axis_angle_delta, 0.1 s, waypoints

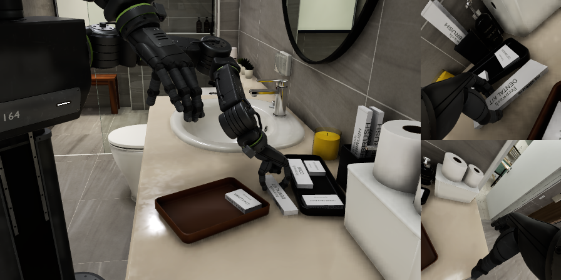R 506 22 1088, 0 0 -100, 100 0 0, 81, tips 13 -10 103, 18 89 104, 3 90 105, -11 90 102, -24 88 86. L 513 365 799, -1 0 -100, -66 -75 0, 30, tips 13 -17 104, 20 -60 105, 6 -60 105, -8 -34 52, -17 -33 48. Camera 877 -356 1249, -57 73 -38, 78 62 1

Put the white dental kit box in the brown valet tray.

right position: 0.0 0.0 0.0; rotation: 0.78 -0.59 -0.21 0.1
left position: -0.1 -0.2 3.8; rotation: -0.15 -0.33 0.93 0.7; gripper: 1.6; thumb: 0.1 -1.2 -0.2; index: -0.1 0.7 -0.1; middle: 0.0 0.6 -0.2; ring: 0.0 0.0 -0.2; little: 0.0 0.0 -0.1
